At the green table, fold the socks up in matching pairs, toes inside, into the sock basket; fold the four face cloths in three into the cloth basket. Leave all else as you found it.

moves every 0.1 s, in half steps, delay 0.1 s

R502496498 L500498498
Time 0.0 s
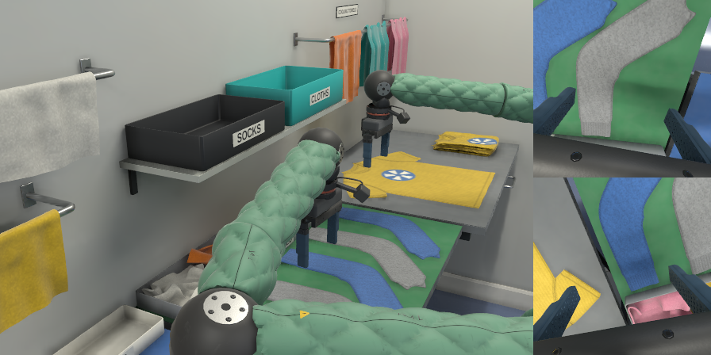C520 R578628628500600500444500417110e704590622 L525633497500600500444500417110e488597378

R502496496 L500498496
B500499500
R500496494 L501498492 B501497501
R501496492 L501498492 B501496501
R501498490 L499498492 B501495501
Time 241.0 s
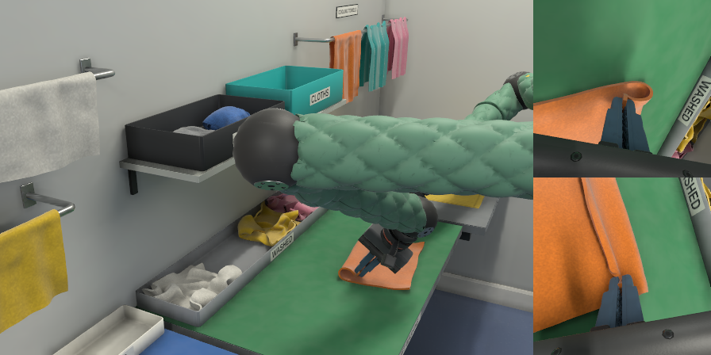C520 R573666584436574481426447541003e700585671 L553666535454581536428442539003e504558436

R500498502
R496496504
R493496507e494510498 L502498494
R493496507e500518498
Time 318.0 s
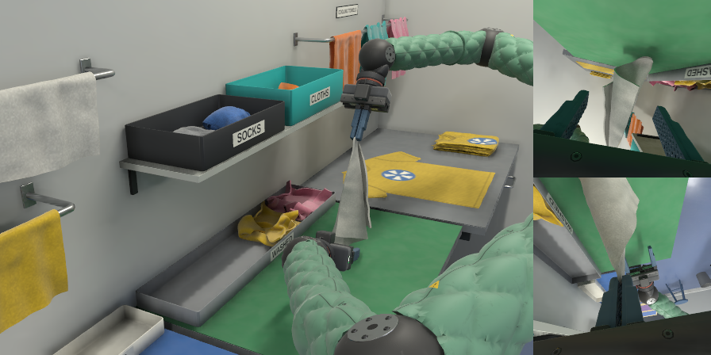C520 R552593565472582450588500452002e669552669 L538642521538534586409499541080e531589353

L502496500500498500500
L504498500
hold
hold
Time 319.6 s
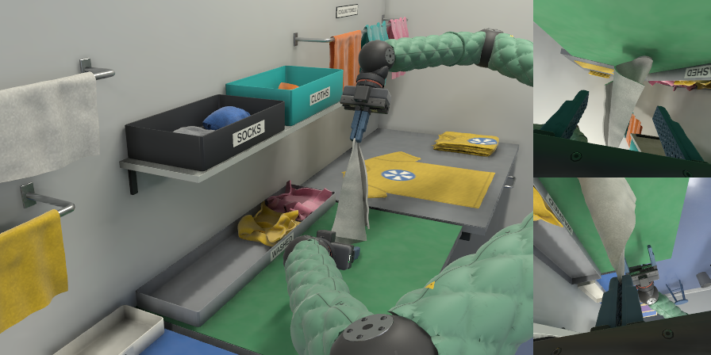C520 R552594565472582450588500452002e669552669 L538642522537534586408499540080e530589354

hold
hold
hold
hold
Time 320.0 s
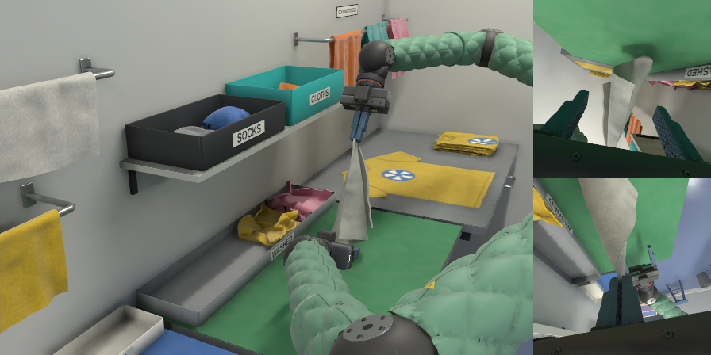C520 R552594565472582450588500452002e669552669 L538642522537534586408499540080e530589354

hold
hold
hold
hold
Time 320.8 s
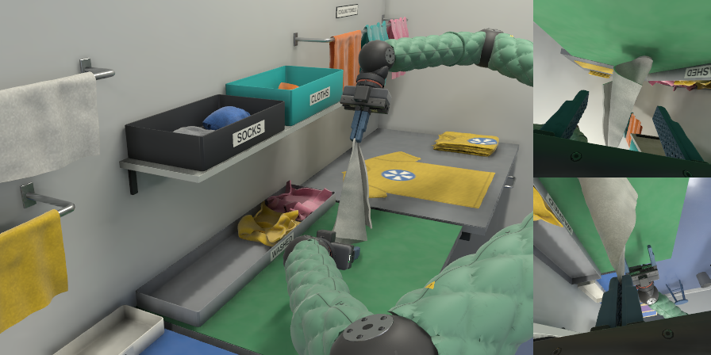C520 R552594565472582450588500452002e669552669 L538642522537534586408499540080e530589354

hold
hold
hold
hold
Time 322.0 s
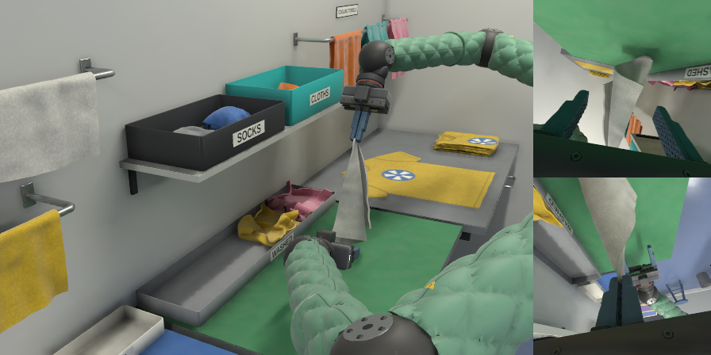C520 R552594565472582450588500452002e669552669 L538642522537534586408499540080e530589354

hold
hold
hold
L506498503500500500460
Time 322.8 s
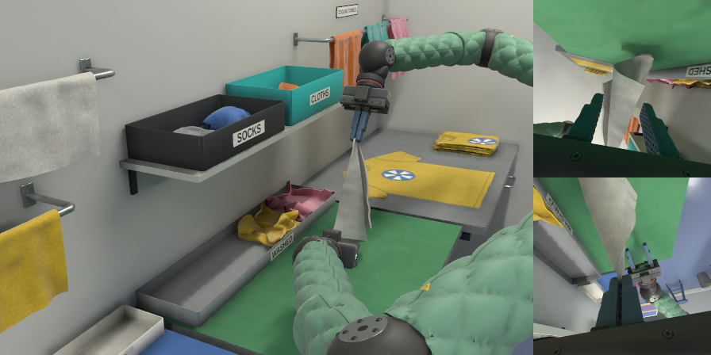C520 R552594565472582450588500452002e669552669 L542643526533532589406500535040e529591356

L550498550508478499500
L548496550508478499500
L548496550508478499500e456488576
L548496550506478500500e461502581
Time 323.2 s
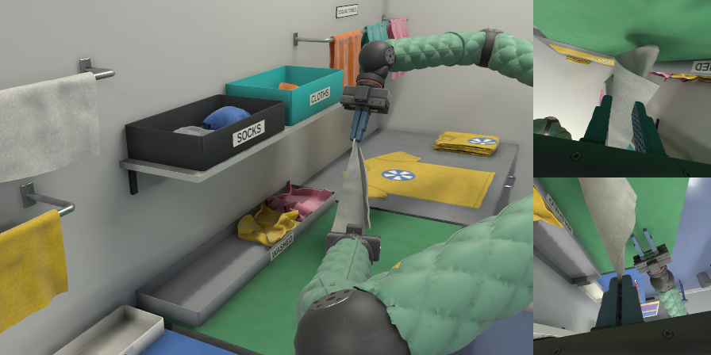C520 R552594566472582450588500452002e669552669 L551643537518526595402499519026e522588367

L548500546506478498500e465512583
L544498543506480498500e470520579
L530496528504486500500e482520554
Le494508523
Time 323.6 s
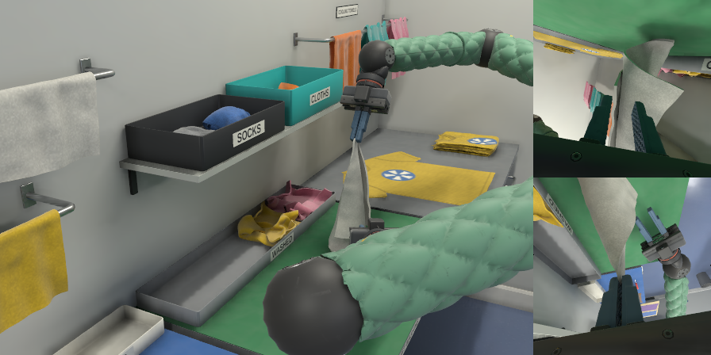C520 R552594566472582450588500452002e669552669 L561642547503521598400500504026e514589383

hold
hold
hold
hold
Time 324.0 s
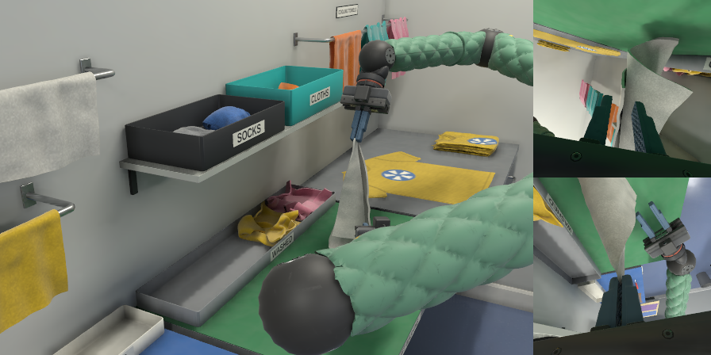C520 R553594566472582450588500452002e669552669 L562642548501521598400499501026e514590386

hold
L503498512502500500493
L504500524
L504502530
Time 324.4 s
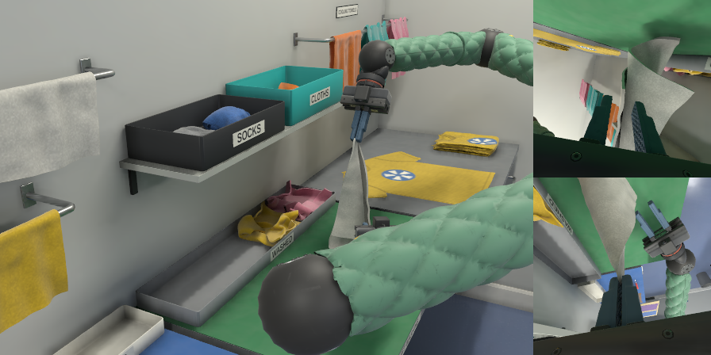C520 R553594566472582450588500452002e669552669 L562643550501520598400500501019e513590387

L502500528
L504500528
L504500528
L502500526
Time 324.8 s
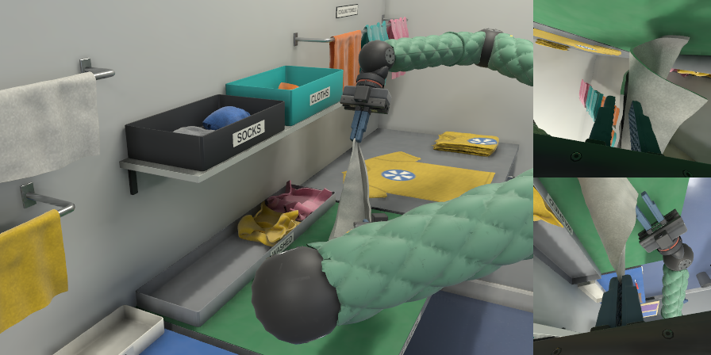C520 R552594566472582450588500452002e669552669 L563643556501520598400500501019e511591394

L502500524
L503498514
L502498506
hold
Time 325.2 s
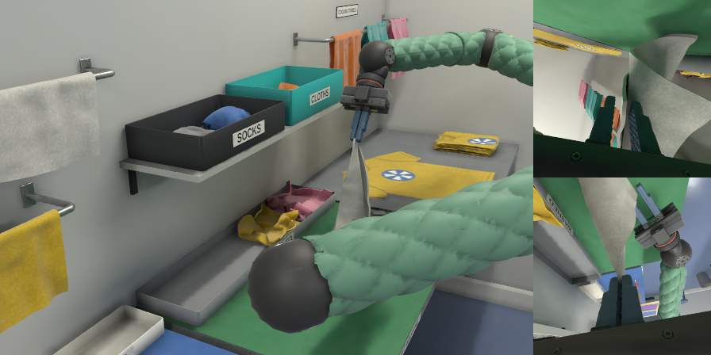C520 R552594566472582450588500452002e669552669 L563644561501520598400500501019e510592400

hold
hold
hold
hold
L500496496
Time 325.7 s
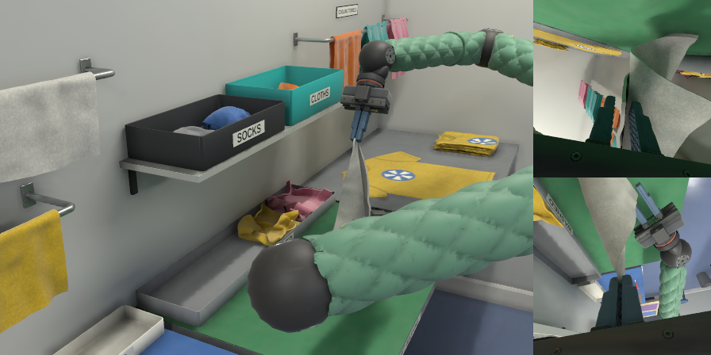C520 R553594566472582450588500452002e669552669 L563644561501520598400500501019e510592400

hold
hold
hold
L502498498500500500494
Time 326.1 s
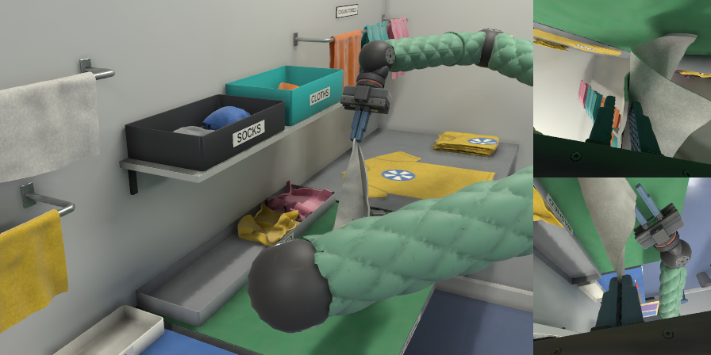C520 R553594566472582450588500452002e669552669 L563644560501520598400500501019e510591400

hold
hold
L502496500500500500496
hold
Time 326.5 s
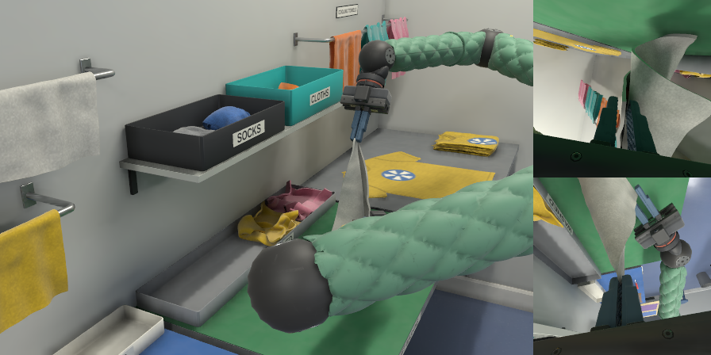C520 R553594566472582450588500452002e669552669 L563644560501520598400500501013e510591400

L502498498500500500497
hold
hold
hold
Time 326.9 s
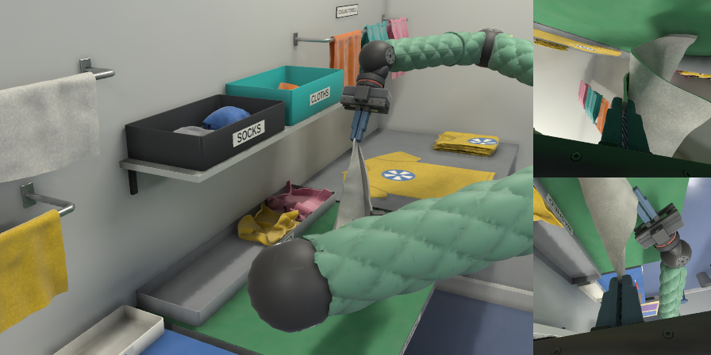C520 R553594566472582450588500452002e669552669 L563644560501520598400500501003e510591400

L502496500500500500497
hold
hold
L500498498500500500504
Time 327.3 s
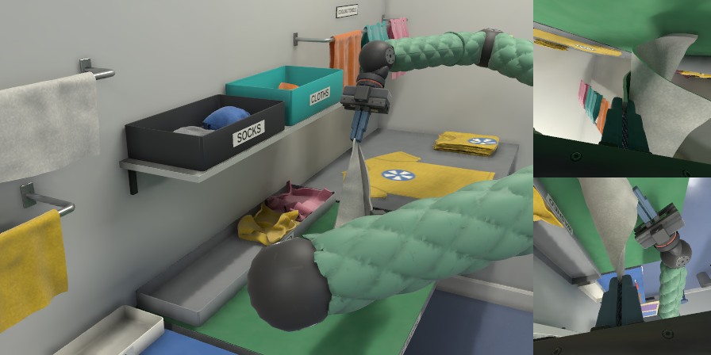C520 R553594566472582450588500452002e669552669 L563644560501520598400500501003e510591400

hold
hold
hold
R506496500499512492500 L499494492498508500500
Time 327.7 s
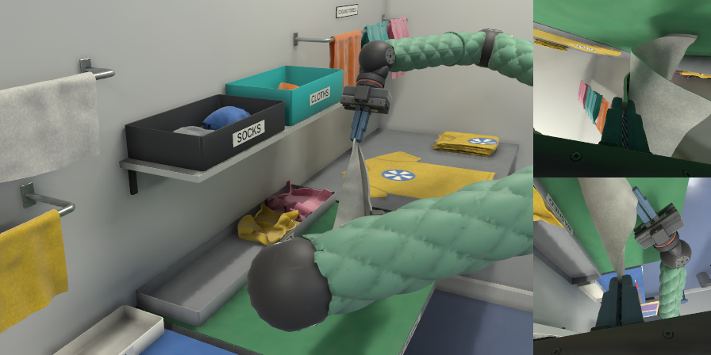C520 R553594566472582450588500452002e669552669 L562644560501521598400500501003e510591400

R510496503497524484500 L497490484498516500500
R512496503497530482500 L494486480496522498500
R510496503497530482500e496484496 L496486480496522498500
R510494505496530480500e498482498 L496486480496520498500
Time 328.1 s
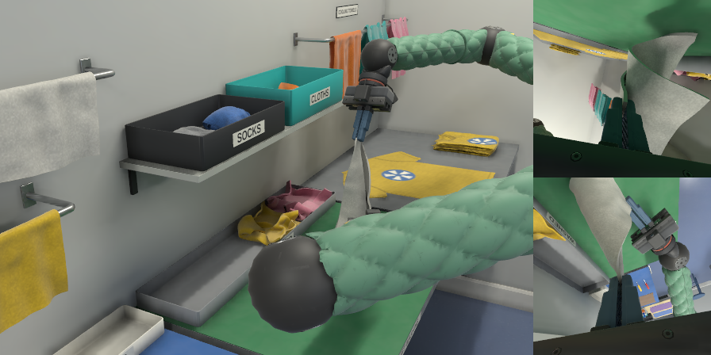C520 R554594567472584453578491438002e670550669 L561642558512523597401501512003e510588395

R512496505496532480500e496484496 L496488480498520498500
R512496503496530480500e496490498 L495488482498522498500
R510496503497530482500e496490498 L494488480496522498500
R510496505494532480500e496492498 L494486480496520498500
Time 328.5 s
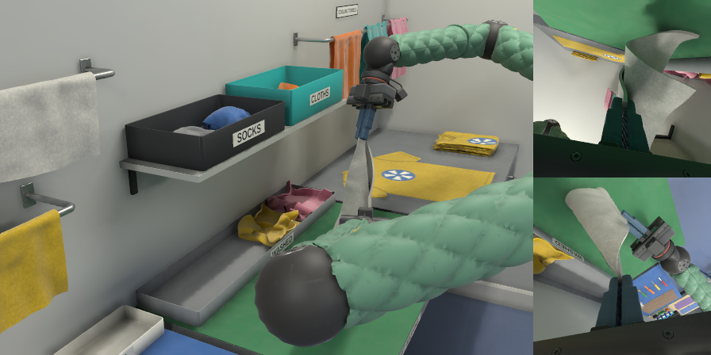C520 R556593568474586456560479423002e671546668 L560640554527525593404502527003e512588388

R512496505494532480500e498488498 L497484482498520500500
R514496505497530482500 L497486482496520500500e514532479
R512496503497530482500 L497486482494518498500e511524485
R512498505497532482500 L499484482492516501500e502498496
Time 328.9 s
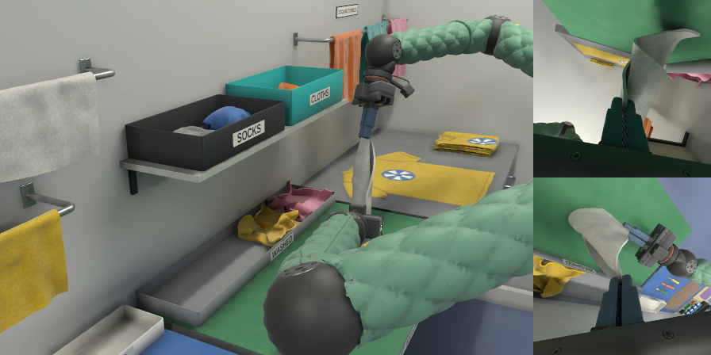C520 R558593569476588459538470413002e672542668 L559638550539528588408504540003e515590382

R515500507497532482500 L499482484490514503500
R517500507497532484500 L501482486488512503500
R517500507497532486500 L501482486486510503500
R517500507499532486500 L501480486484510505500
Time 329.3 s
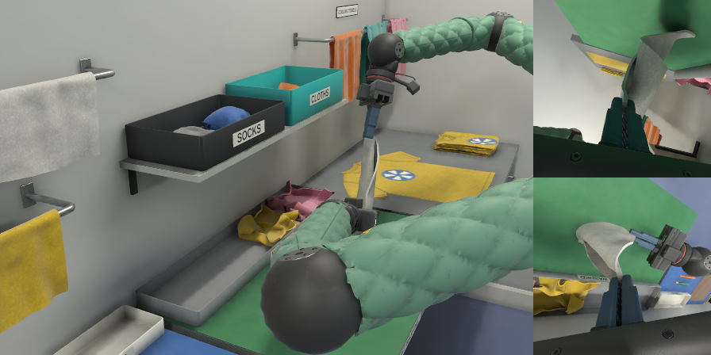C520 R561593571478590462512464408002e674540668 L558635547547534581412506548003e514585381

R517500507499532484500 L501480486484510505500
R515500507497534484500 L501480486484512505500
R515502507497534484500e500490498 L501482484486510503500e491460515
R517502507499534486500e502486498 L499480484486510503500
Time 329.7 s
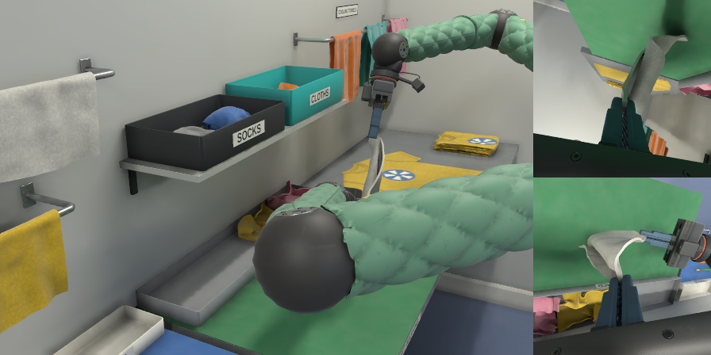C520 R564594572479591465486462409002e676538668 L558631544551544574416509553003e512573383

R517500507499534486500 L499480484486510503500
R517500507499532484500 L501480486486510505500
R516502505497532484500 L501480486486510505500
R516500505497534484500 L501480484484510505500
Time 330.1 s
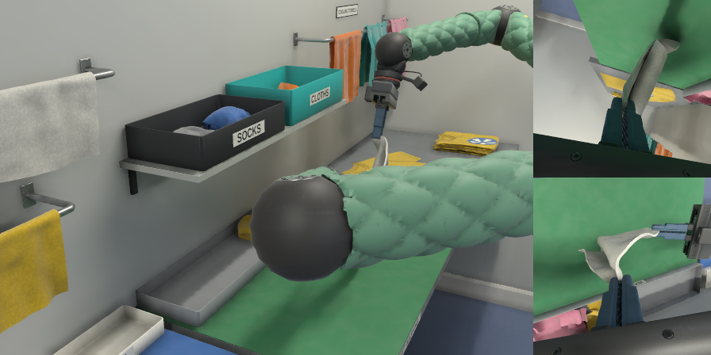C520 R567595574481593469460464416002e677535667 L557627541554553565419512558003e512564384

R516500505497534486500 L501482484484508505500
R518502503499534486500e500488498 L503480484485506507500
R520504500499532488500e500488496 L507480483485502509500e496448520
R522504498501532490500e500490498 L507478485485500511500e500438522
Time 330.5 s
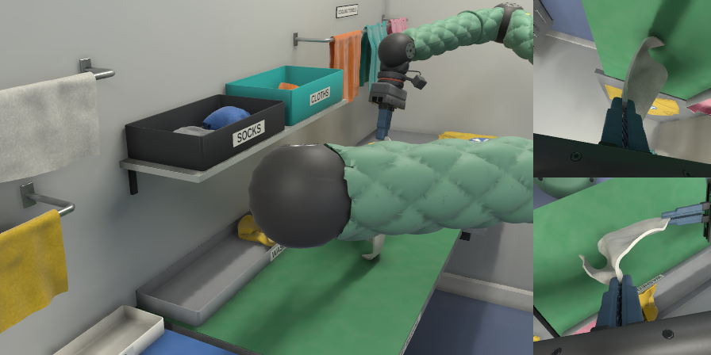C520 R570596575483594471437468429002e679534667 L557624538555562557421515560003e512555386

R522506498501534490500e498494498 L509478485483498511500
R522506498499534488500e498494498 L509480485483498511500
R522506498499534488500 L507480483483498511500
R522506496499534490500 L507480483483498513500
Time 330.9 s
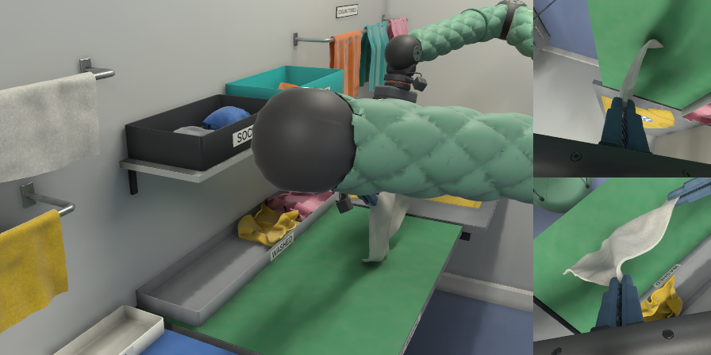C520 R575598575484596475420473447002e681531667 L559620535548572550419515557003e513541389

R522506496501534490500 L507480483483498513500
R522504496501534490500 L507478485483498513500
R522506496499534488500 L509478483483498511500
R524506496499534488500e496492498 L509478483483498511500
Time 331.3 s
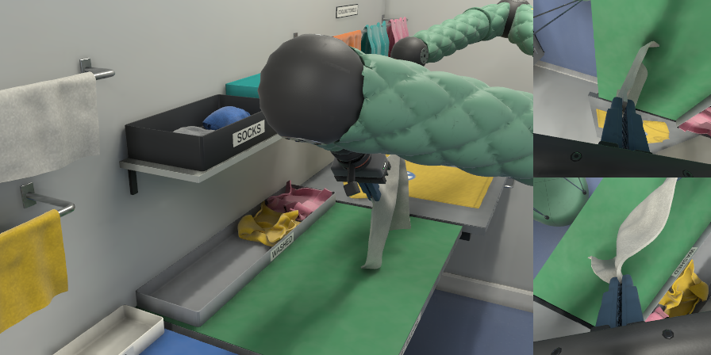C520 R579599574486597479407480469002e682530667 L560616532540582541417514554003e515528392

R524506496499534488500e494492497 L507480483485498511500
R524506494501534490500e494490497 L509478483485498511500
R526508494501534488500e492494497 L512480481483498511500
R533510491501536486500e494492497 L520484478481500512500
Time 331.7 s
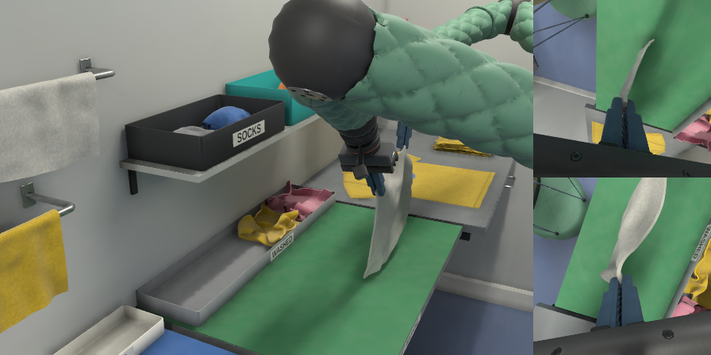C520 R584602574489598482401488493002e683528666 L561612528533589532415513551003e518517396

R539512487501534484500 L526490476481500512500e513450541
R543514482501534484500 L530490475481500512500e514450543
R545514480501534484500 L534490473481502512500e516450545
R545514480501534482500 L536492473481502510500
